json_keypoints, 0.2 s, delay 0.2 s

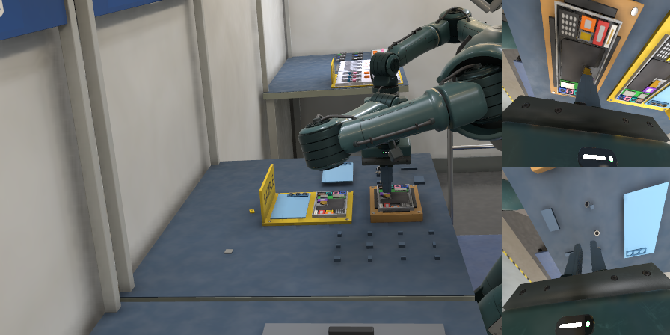R 380 -180 97, 0 0 -100, 94 34 0, 16. L 311 36 49, 8 -22 -97, 94 34 0, 0. Base. Camera -207 1544 592, 49 -83 -29, -87 -48 -9
{"right": {"points": [379.7, -180.2, 216.8, 362.5, -186.0, 96.8, 396.6, -173.7, 96.8]}, "left": {"points": [301.4, 61.5, 166.3, 320.2, 39.0, 49.5, 301.5, 32.1, 49.5]}, "base": [0.0, 0.0, 0.000]}

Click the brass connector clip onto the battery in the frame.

{"right": {"points": [379.6, -180.2, 216.9, 362.4, -185.9, 96.9, 396.5, -173.7, 96.9]}, "left": {"points": [310.0, 36.9, 163.6, 319.1, 40.3, 43.6, 300.3, 33.4, 43.6]}, "base": [0.1, -0.1, 0.000]}
